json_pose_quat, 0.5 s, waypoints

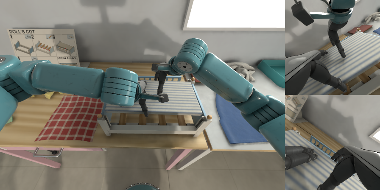R 543 -71 948, -5 20 -98, 100 2 -4, 96, tips 24 -31 114, 21 86 126, 4 86 126. L 436 -7 947, -1 -21 -98, -100 -2 1, 96, tips 21 -2 126, 26 -140 101, 4 -153 102. Base. Head 0 49. Camera 172 0 1297, 66 0 -75, 0 -100 0
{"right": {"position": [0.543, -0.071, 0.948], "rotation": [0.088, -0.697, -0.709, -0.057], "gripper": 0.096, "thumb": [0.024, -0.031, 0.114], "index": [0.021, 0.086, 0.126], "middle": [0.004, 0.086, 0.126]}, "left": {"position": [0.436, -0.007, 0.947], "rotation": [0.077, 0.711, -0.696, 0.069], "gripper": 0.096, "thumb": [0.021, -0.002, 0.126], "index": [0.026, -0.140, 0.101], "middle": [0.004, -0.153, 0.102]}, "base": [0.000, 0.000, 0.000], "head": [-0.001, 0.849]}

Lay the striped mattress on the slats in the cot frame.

{"right": {"position": [0.541, -0.071, 0.917], "rotation": [0.089, -0.695, -0.711, -0.057], "thumb": [0.023, -0.032, 0.114], "index": [0.021, 0.083, 0.125], "middle": [0.005, 0.085, 0.124]}, "left": {"position": [0.438, -0.007, 0.916], "rotation": [0.076, 0.713, -0.693, 0.071], "thumb": [0.024, -0.010, 0.127], "middle": [0.004, -0.154, 0.102]}}
